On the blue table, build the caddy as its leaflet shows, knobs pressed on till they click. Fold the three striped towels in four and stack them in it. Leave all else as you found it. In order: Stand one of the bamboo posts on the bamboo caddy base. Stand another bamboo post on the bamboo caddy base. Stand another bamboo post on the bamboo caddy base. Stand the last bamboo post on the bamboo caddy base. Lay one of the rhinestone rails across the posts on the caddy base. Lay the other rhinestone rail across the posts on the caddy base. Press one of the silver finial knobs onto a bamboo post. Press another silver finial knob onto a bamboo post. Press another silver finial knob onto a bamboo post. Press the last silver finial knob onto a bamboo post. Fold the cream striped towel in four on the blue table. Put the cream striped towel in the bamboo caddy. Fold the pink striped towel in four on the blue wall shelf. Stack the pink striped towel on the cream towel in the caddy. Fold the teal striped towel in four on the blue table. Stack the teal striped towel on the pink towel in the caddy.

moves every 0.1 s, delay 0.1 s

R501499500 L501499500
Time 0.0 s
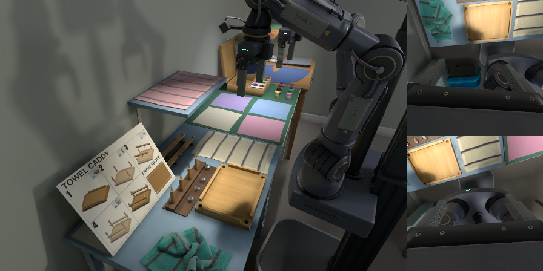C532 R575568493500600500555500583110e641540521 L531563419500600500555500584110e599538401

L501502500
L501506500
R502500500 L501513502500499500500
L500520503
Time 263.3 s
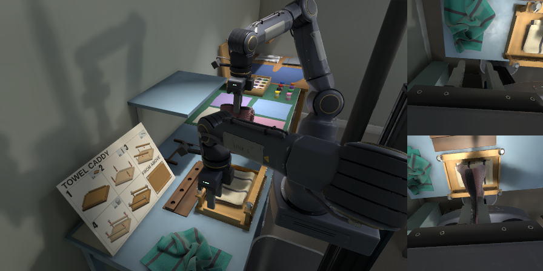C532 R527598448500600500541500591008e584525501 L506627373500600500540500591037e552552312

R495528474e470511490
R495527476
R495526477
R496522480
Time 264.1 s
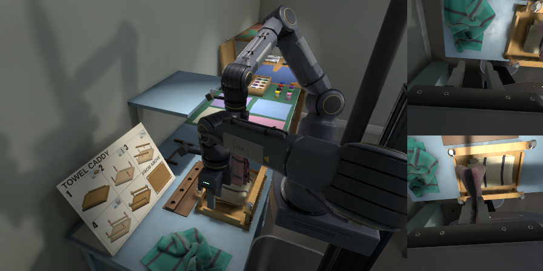C532 R522618430500600500540500592008e564532491 L506627373500600500540500591037e552552312

hold
hold
hold
hold
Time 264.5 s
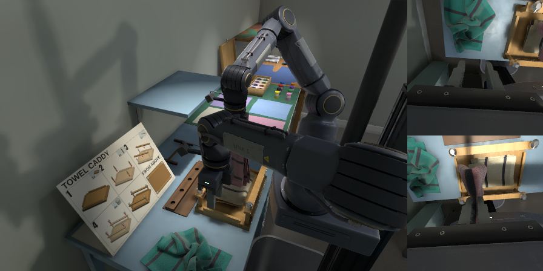C532 R522618430500600500540500592008e563533490 L506627373500600500540500591037e552552312

hold
R502499502
R502499503
hold
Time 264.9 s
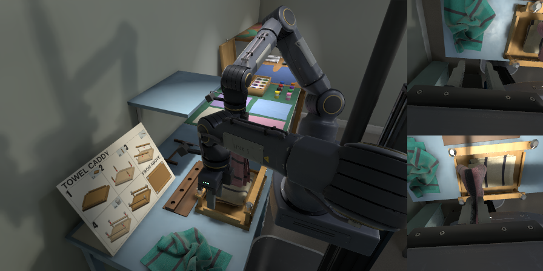C532 R522618430500600500540500592008e564532490 L506627373500600500540500591037e552552312

hold
hold
hold
hold
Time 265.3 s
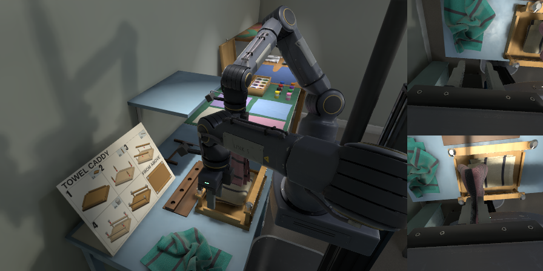C532 R522618430500600500540500592008e564532491 L506627373500600500540500591037e552552312

hold
hold
hold
hold
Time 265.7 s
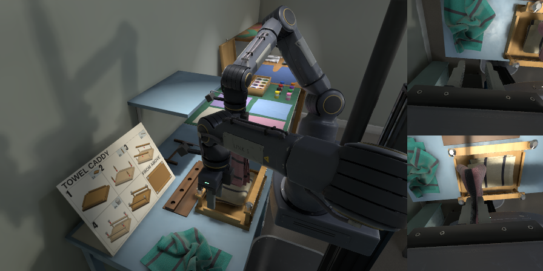C532 R522618430500600500540500592008e564532491 L506627373500600500540500591037e552552312

hold
hold
hold
hold
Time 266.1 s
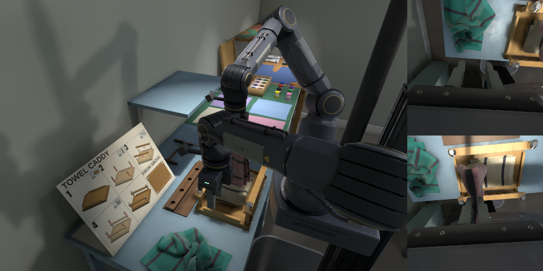C532 R522618430500600500540500592008e564532491 L506627373500600500540500591037e552552312

hold
hold
hold
hold
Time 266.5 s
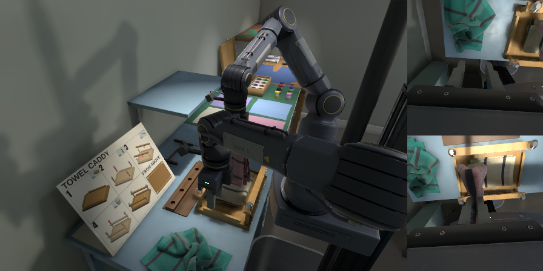C532 R522618430500600500540500592008e564532491 L506627373500600500540500591037e552552312

hold
B500503500
B500514500
B500530500
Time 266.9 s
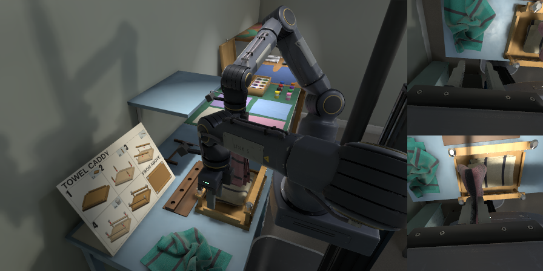C532 R522618430500600500540500592008e564532490 L505627372500600500540500591037e552552312

B500544500
B500552500
B500552500
B500547500
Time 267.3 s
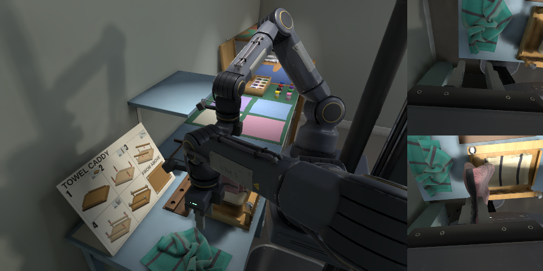C532 R514618412500600500540500592008e557532475 L498627354500600500540500591037e545552297

B500534500
B500517500
hold
hold
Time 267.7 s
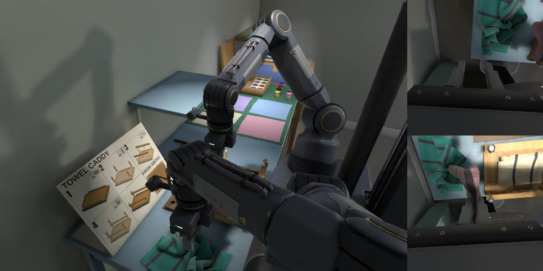C532 R509618400500600500540500592008e551532462 L493627343500600500540500591037e539551283

hold
hold
hold
hold
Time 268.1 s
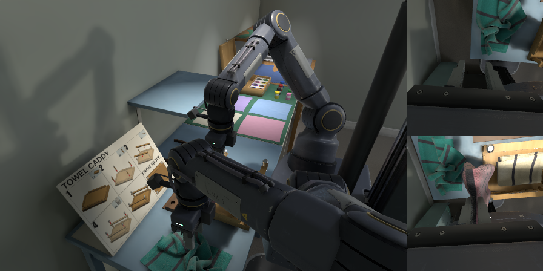C532 R509618401500600500540500592008e551532462 L493627344500600500540500591037e539552283

hold
hold
hold
hold
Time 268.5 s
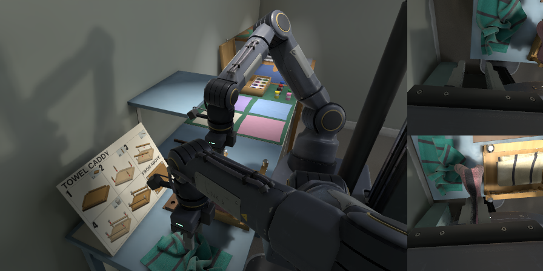C532 R509618401500600500540500592008e551532462 L493627344500600500540500591037e539552283

hold
hold
hold
hold
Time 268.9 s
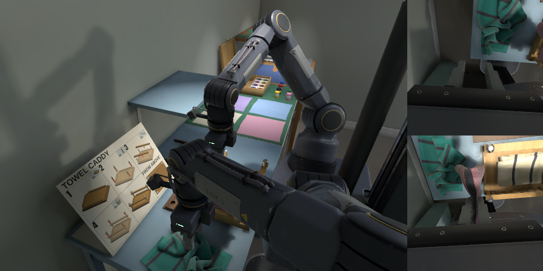C532 R509618401500600500540500592008e551532462 L493627344500600500540500591037e539552283

hold
hold
hold
hold
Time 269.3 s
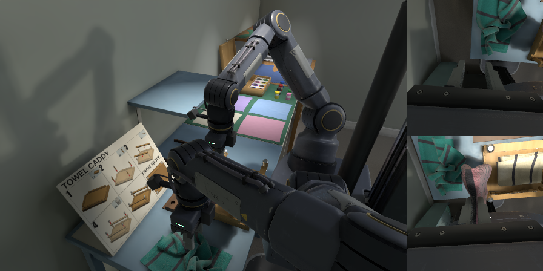C532 R509618401500600500540500592008e551532462 L493627344500600500540500591037e539552283

hold
hold
hold
hold
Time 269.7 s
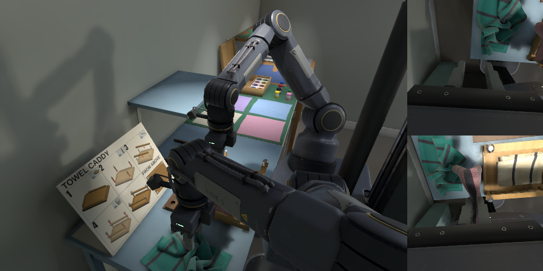C532 R509618401500600500540500592008e551532462 L493627344500600500540500591037e539552283

hold
hold
hold
hold
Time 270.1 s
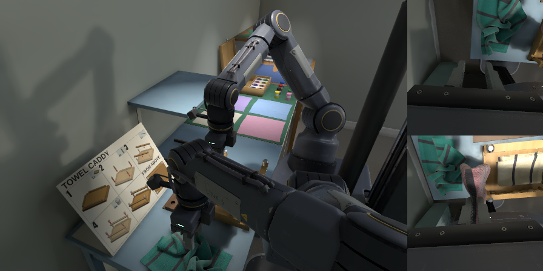C532 R509618401500600500540500592008e551532462 L493627344500600500540500591037e539552283

hold
hold
hold
hold
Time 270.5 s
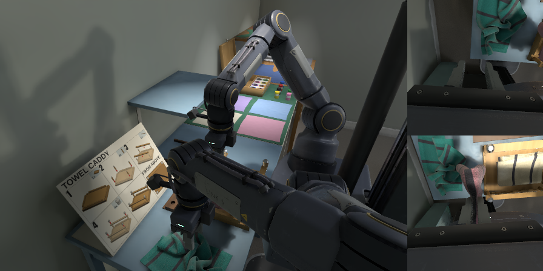C532 R509618401500600500540500592008e551532462 L493627344500600500540500591037e539552283

hold
hold
hold
hold
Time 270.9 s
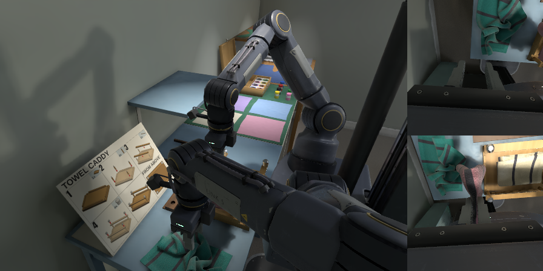C532 R509618401500600500540500592008e551532462 L493627344500600500540500591037e539552283

hold
hold
hold
hold
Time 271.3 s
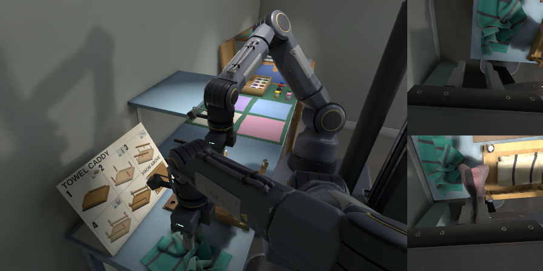C532 R509618401500600500540500592008e551532462 L493627344500600500540500591037e539552283

hold
hold
hold
hold
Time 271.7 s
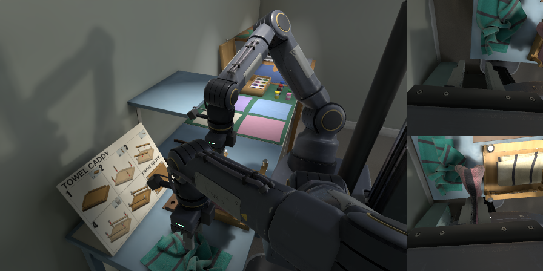C532 R509618401500600500540500592008e551532462 L493627344500600500540500591037e539552283

hold
hold
hold
R501506501
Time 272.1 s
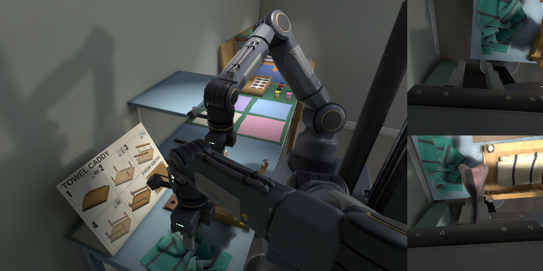C532 R509618401500600500540500592008e551532462 L493627344500600500540500591037e539552283

R501513501
R500522502
R500529503
R500532504
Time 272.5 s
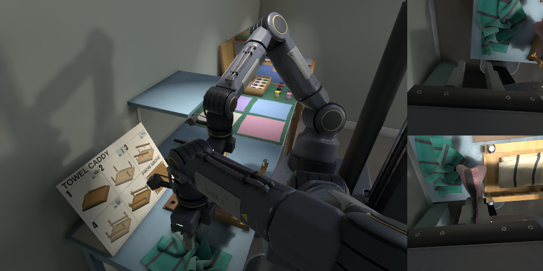C532 R509625401500600500540500592008e549534461 L493627344500600500540500591037e539552283

R501530504
R503523505
R504515507
R506510513499500501500e501503511
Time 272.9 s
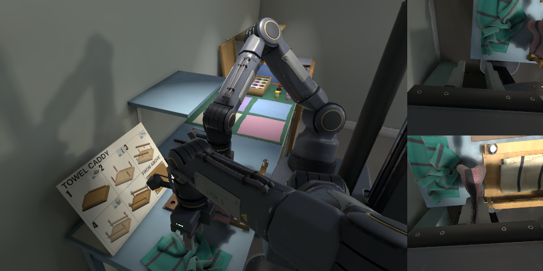C532 R509637403500600500540500592008e544537460 L493627344500600500540500591037e539552283

R509508518
R511506523498500501500
R512505524498500501500
R512504523498500501500
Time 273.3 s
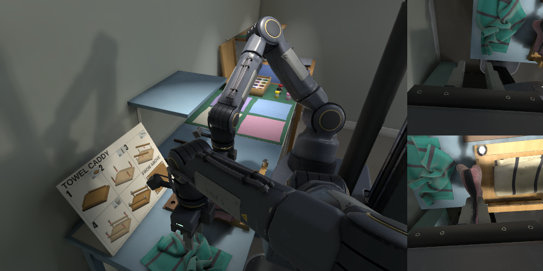C532 R512641411499600498540503592008e547537466 L493627344500600500540500591037e539552283

R511504521497500501500
R510503521497500501500
R510503520496500501500
R510503519496500502500
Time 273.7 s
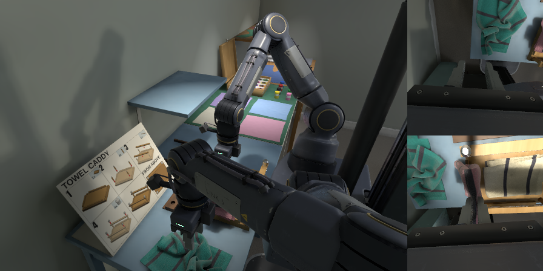C532 R516642420497600494540506591008e553535473 L493627344500600500540500591037e539552283

R510503520495499503500
R509504519495499503500
R509505518494500502500
R509508517494500502500
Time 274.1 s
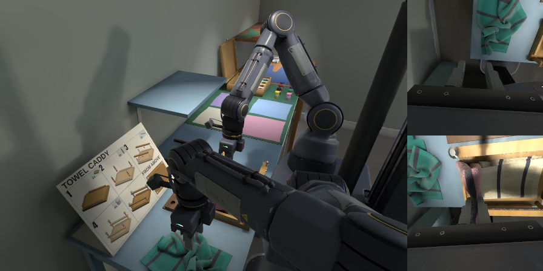C532 R520644428494599487539514591008e560534480 L493627344500600500540500591037e539552283

R508510516493500503500e513506520
R508512516493500504500e512508521
R508513516493500504500e511510521
R508514515492500503500
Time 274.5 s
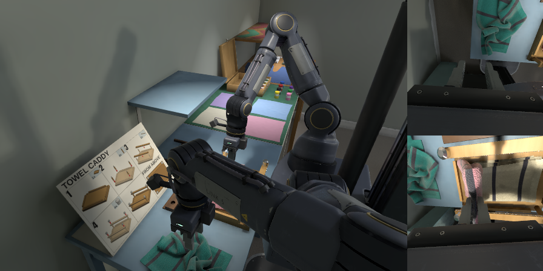C532 R523649435490597478539524589008e566537488 L493627344500600500540500591037e539552283

R507515514492500503500
R507515514492501504500
R508513514492501504500
R508513514492500504500
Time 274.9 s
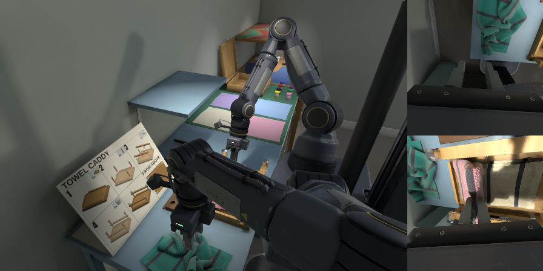C532 R526656442486593467538536586008e570542498 L493627344500600500540500591037e539552283

R507514515492500504500
R507514515491500504500
R507513515491500504500
R508514515491500505500
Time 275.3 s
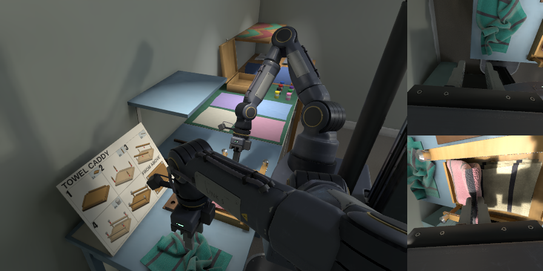C532 R528662448481588456535548581008e578552509 L493627344500600500540500591037e539552283

R508513513491500505500
R507513513491500504500
R507512513492500503500
R507512513493500503500
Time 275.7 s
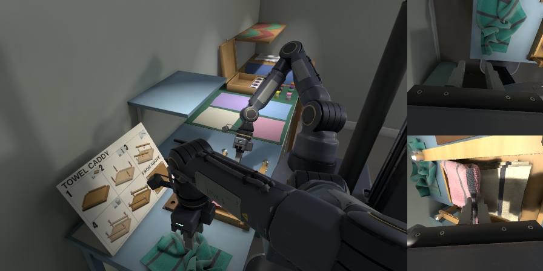C532 R531668454476581446532559574008e592568521 L493627344500600500540500591037e539552283

R507512512494500503500
R506512513493500503500
R507512513493500503500
R507512513494500503500
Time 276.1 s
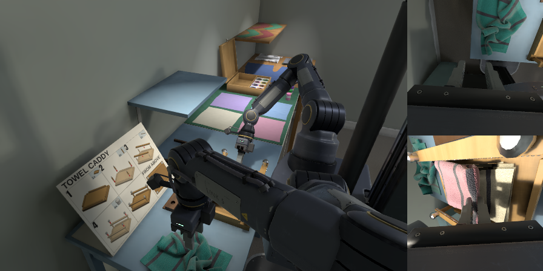C532 R534673460473574439530567568008e604582525 L493627344500600500540500591037e539552283

R507512512495500502500
R505510511495500502500
R505509510495500502500e518522499
R504506506e513516498 Le500500500
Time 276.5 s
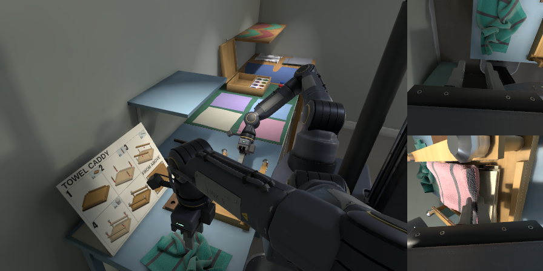C532 R536678465471569433527573563008e614593526 L493627344500600500540500591037e539552283

R503504504498500501500
hold
hold
hold
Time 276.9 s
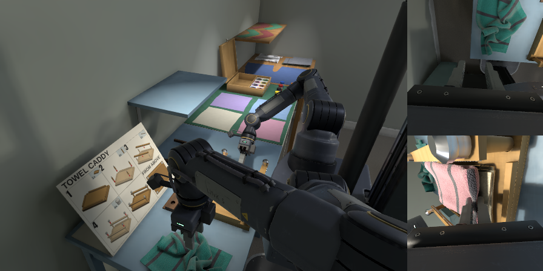C532 R537679467470567432527574561008e617598525 L493627344500600500540500591037e539552283

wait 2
R500500499
R500500498
hold
R500499499
hold
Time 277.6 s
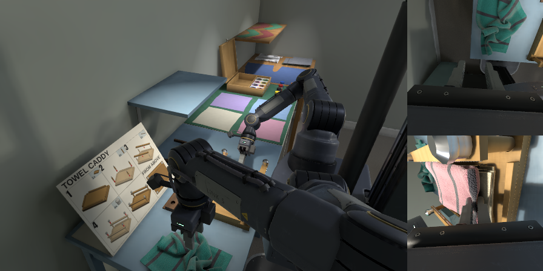C532 R537679467470567432527574561008e617598525 L493627344500600500540500591037e539552283

hold
R501499500500500501508
hold
R501499499499500500510
R500499499500500500500
R500499499500500500508
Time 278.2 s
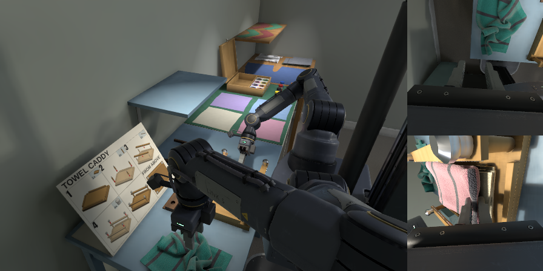C532 R537679467470567432527574561018e617598525 L493627344500600500540500591037e539552283

R501498500
R501497501500500500505
R503493504
R505489508500500500503
